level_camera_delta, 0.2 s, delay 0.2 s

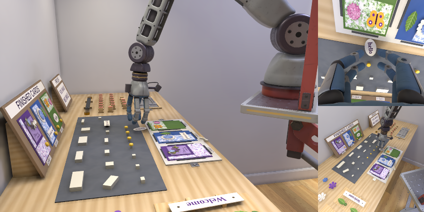R -86 307 1017, -9 100 -5, 41 -1 -91, 30, tips 18 -23 147, 18 23 147, -18 24 147, -18 -23 147. Base. Camera 351, 0 24 97, 100 0 0

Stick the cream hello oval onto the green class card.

R497503498499493502501t500500500i500500500m500500500r500500500
